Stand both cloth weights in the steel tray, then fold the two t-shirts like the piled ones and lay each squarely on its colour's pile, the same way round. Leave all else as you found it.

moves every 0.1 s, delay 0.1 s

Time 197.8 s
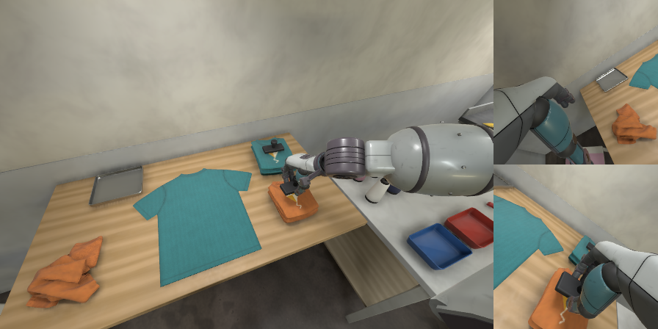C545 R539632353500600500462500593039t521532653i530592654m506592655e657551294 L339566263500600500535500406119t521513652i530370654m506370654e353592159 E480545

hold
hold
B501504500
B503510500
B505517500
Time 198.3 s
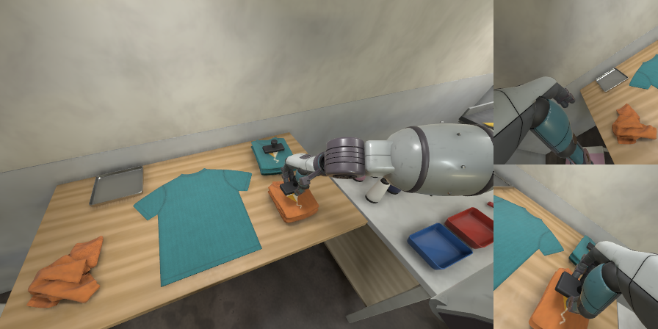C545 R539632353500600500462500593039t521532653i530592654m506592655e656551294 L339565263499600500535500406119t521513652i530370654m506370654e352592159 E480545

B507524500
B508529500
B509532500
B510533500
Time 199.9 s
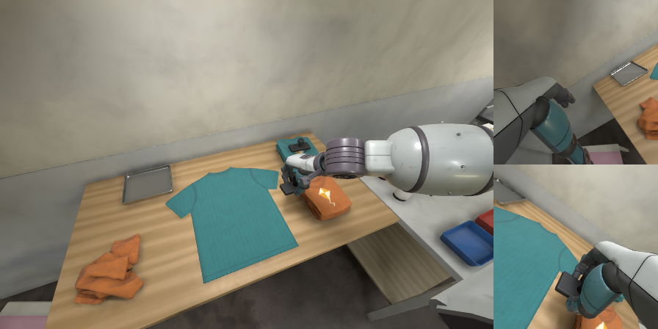C545 R539632353500600500462500593039t521532653i530592654m506592655e657551294 L339566263500600500535500406119t521513652i530370654m506370654e353592159 E480545

hold
hold
R490497502500497500500
R477495504500494500500
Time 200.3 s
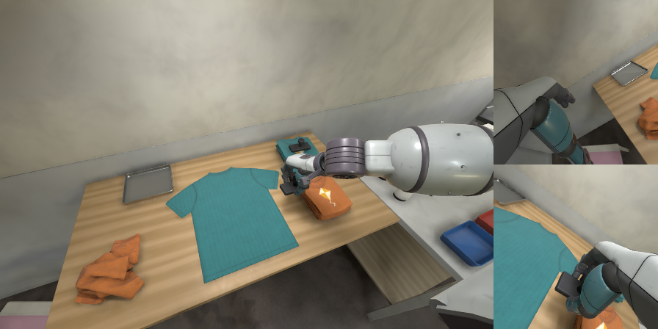C545 R539632353500600500462500592039t521532653i530592654m506592655e657551294 L339566263500600500535500406119t521513652i530370654m506370654e353592159 E480545

R464494506500491500500
R457494508500488500500
R454494508500487500500
R454494507501487500500e471510534
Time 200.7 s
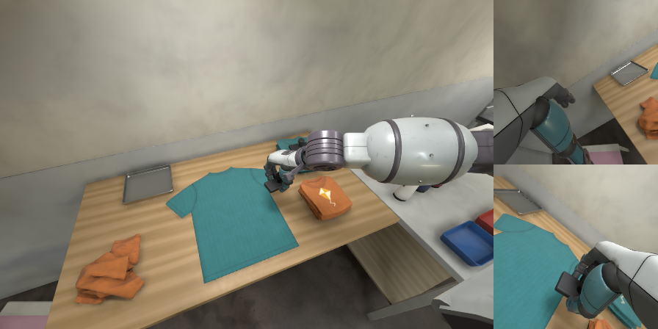C545 R523631356500600499448501586039t521532653i530592654m506592655e650556304 L339566263500600500535500406119t521513652i530370654m506370654e353592159 E480545

R454494507501487500500e470508533
R454495508500487500500e468508532
R454496508500487501500e466507530
R454497507500487501500
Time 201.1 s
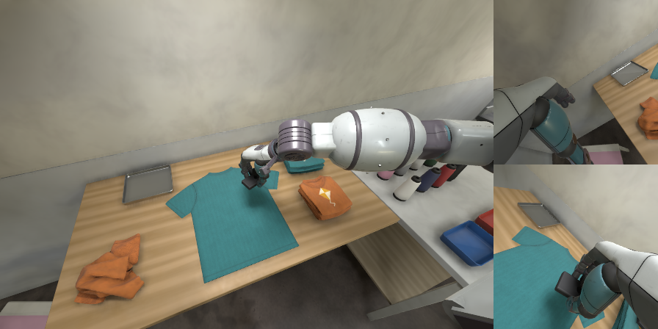C545 R503629359501600499432501574039t522532653i530592654m506592655e636560319 L339566263500600500535500406119t521513652i530370654m506370654e353592159 E480545

R454496507501487501500
R455496507501487500500
R455497508501487500500e462503525
R454497508500487501500e461501524
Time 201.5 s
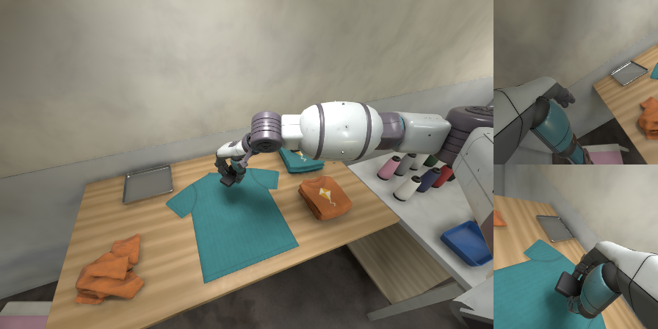C545 R481629363501600500418501557039t522532653i530592654m506592655e616564334 L339566263500600500535500406119t521513652i530370654m506370654e353592159 E480545

R454498507500487501500e461501522
R454499507500488501500e460502520
R454497508501488501500e459501518
R455498508501487500500e458501516
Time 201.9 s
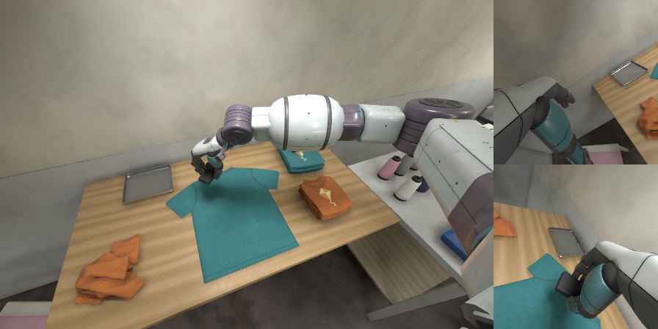C545 R463629366500600499409501542039t522532653i530592654m506592655e603564341 L339565263500600500535500406119t521513652i530370654m506370654e353592158 E480545

R455500507501487500500e457502515
R454502507500488501500e456503513
R454504507500488501500e455504511
R455503508501488501500e453503509
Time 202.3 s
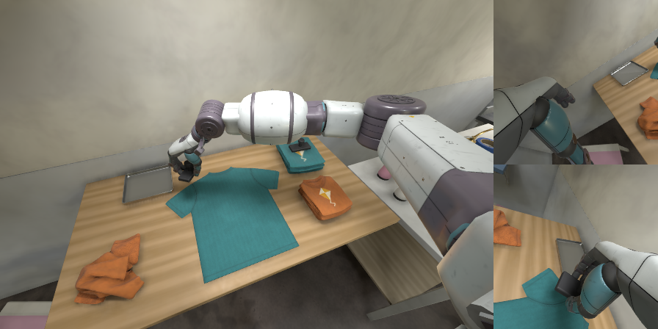C545 R443630369501600499403501524039t522532653i530592654m506592655e583565347 L339566263500600500535500406119t521513652i530370654m506370654e353592159 E480545

R456506507501488500500e454506506
R455506507501488501500t504527491i499483496e452507504
R455507506501488501500e451509501
R456508507500488501500e450510499
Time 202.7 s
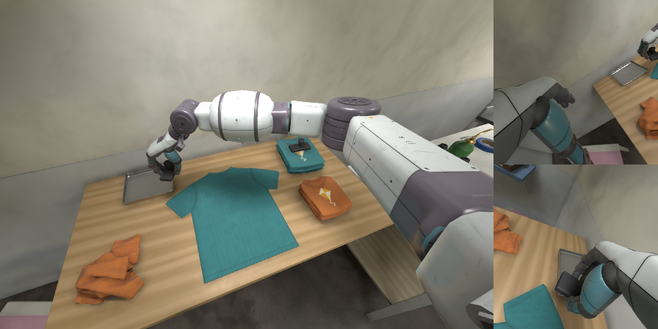C545 R421634373501600500400501503039t523533653i530592654m506592655e557569350 L339566263500600500535500406119t521513652i530370654m506370654e353592159 E480545

R456509507500488500500e448510496
R456511507501488500500e446511493
R455510506501488501500e444509489
R457511506501488501500t502526492i499482496m500490496e442508486
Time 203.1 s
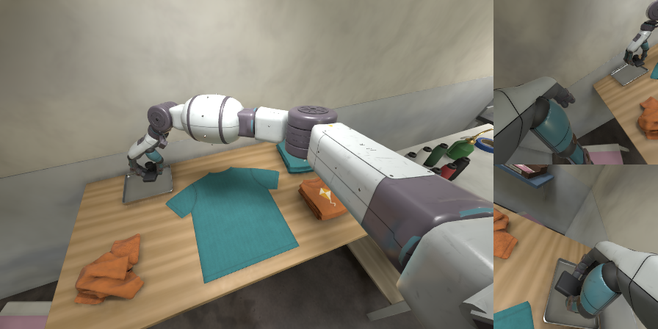C546 R401640375500600499401500484039t523533653i530592654m506592655e532574347 L339566263500600500535500406119t521513652i530370654m506370654e353592159 E480545

R461509506501490500500e444506484
R467509505501491500500e448504483
R474506504501493501500e458501484
R481503503502495501500e468499487
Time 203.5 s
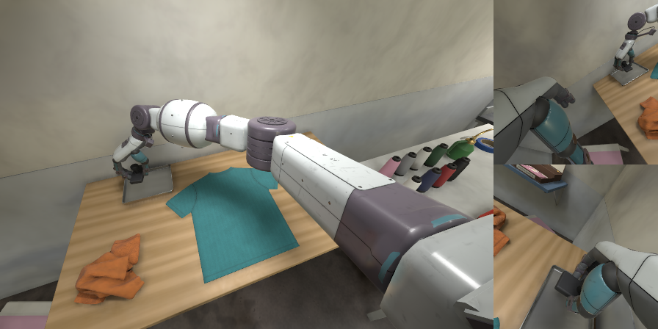C545 R386644378500600499404500471039t523533653i529592654m506592654e510576339 L339566263500600500535500406119t521513652i530370654m506370654e353592159 E480545

R491501502e483498493
Re496499499
hold
R501498500
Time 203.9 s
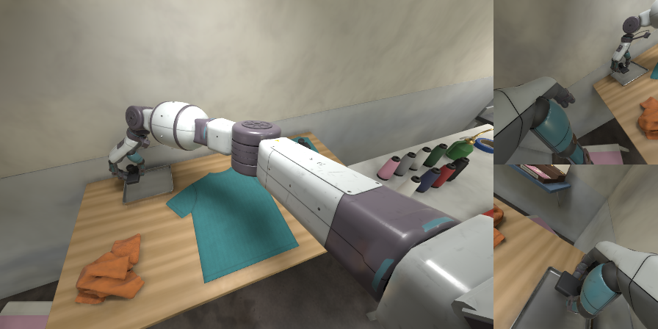C545 R384645378500600500405500469039t523533653i529592654m506592654e505576337 L339566263500600500535500406119t521513652i530370654m506370654e353592159 E480545

R500499500t501526492
R500503499
R499508499500499500500
R498515500
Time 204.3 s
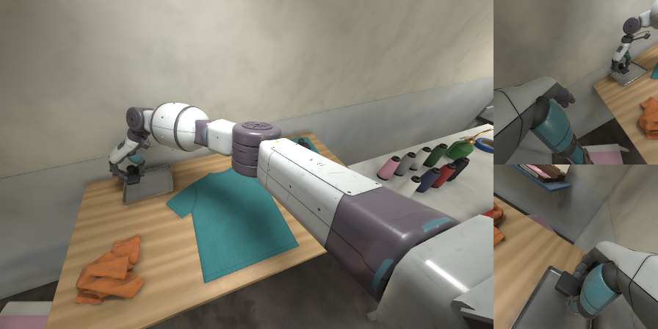C545 R383648378500600500405500468039t523533653i529592654m506592654e504577336 L339566263500600500535500406119t521513652i530370654m506370654e353592159 E480545

R498519501
R498522500500499500500
R498520501
R498515500
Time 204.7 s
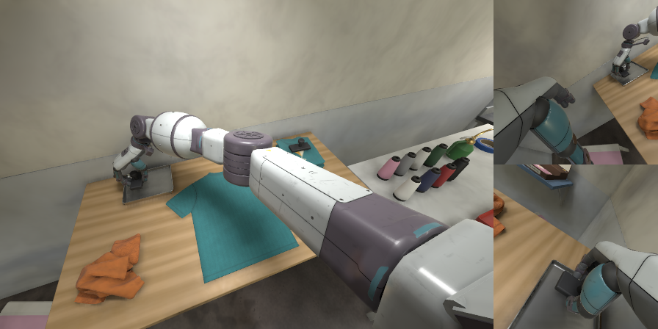C546 R383657379500600499406500467039t523533653i529592654m506592654e498581332 L339566263500600500535500406119t521513652i530370654m506370654e353592159 E480545

R499509500
Rt500526492
hold
R500498500
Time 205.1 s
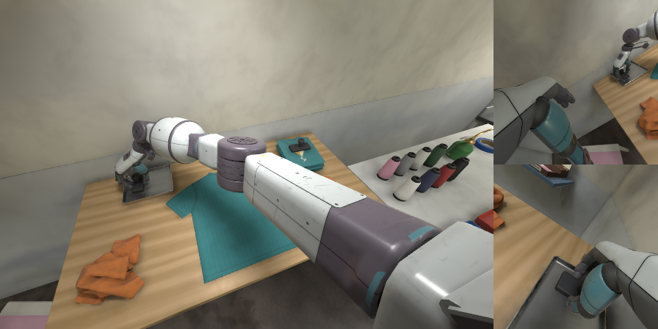C545 R382660379500600500406500467039t522533653i529592654m506592654e496582330 L339566263500600500535500406119t521513652i530370654m506370654e353592159 E480545

hold
hold
R500499500
R501501500
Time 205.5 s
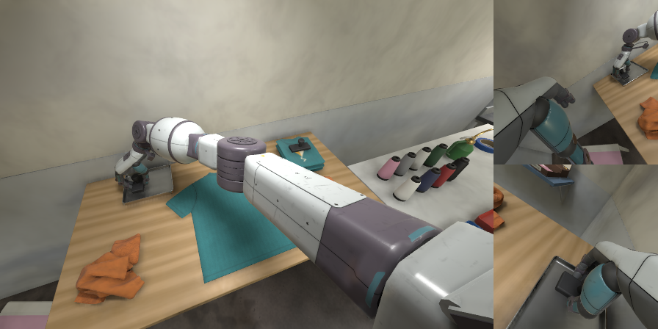C545 R382661379500600500406500467039t521533653i529592654m506592654e496582330 L339566263500600500535500406119t521513652i530370654m506370654e353592159 E480545

R501502500
R500502500
R500502500
R500502500
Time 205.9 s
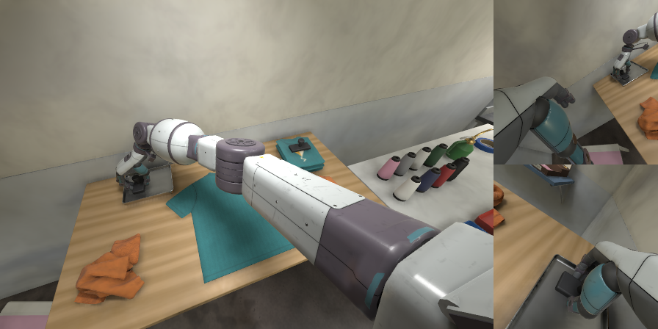C545 R382663379500600500406500467039t521533653i529592654m506592654e495583329 L339566263500600500535500406119t521513652i530370654m506370654e353592159 E480545

R500502500
R500503499
R500504499
R500498500
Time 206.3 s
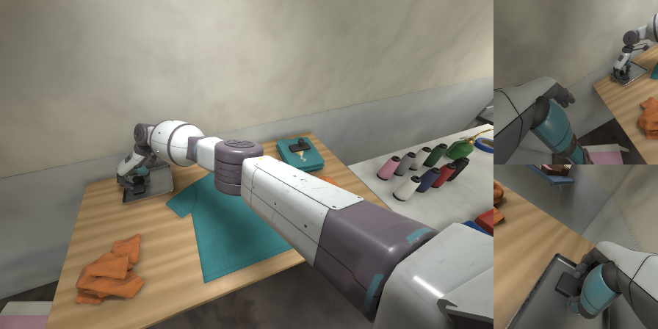C545 R382664379500600500406500467039t521533653i529592654m506592653e494584329 L339566263500600500535500406119t521513652i530370654m506370654e353592159 E480545

hold
hold
hold
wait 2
R500501500t501519495i500487498m500493499
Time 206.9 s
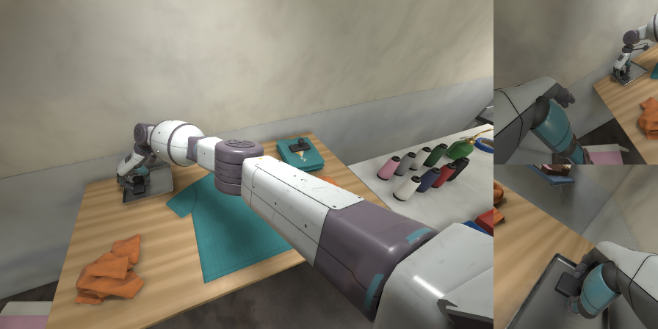C545 R382663379500600500406500467039t521533653i529592654m506592653e494583329 L339566263500600500535500406119t521513652i530370654m506370654e353592159 E480545

Rt500505499i500496500m500498500
Rt500499500i500501500m500501500
hold
Ri500501500m500501500
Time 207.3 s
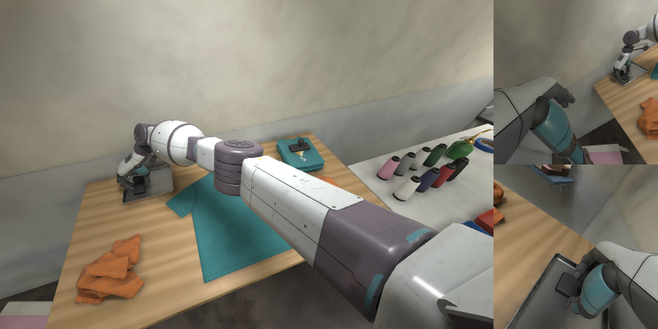C545 R382663379500600500406500467042t521530653i529593655m506593654e494584329 L339566263500600500535500406119t521513652i530370654m506370654e353592159 E480545

Rt500500499i500501500m500501500
Rt500497500i500504500m500504500
Rt500491500i500507500m500507500
R500501500t500489500i500508500
Rt500492500i501507500m500502500
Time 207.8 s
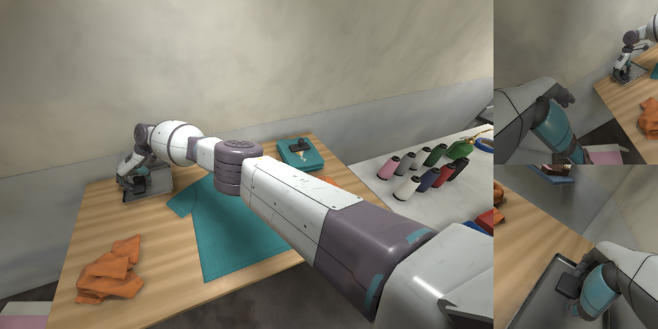C545 R382664379500600500406500467056t521523653i529599654m506600654e494584329 L339566263500600500535500406119t521513652i530370654m506370654e353592159 E480545

Rt500497500m500499501
Ri501503500m500498500
Ri500501500m500500501
Ri500495500m500497500
R500499500
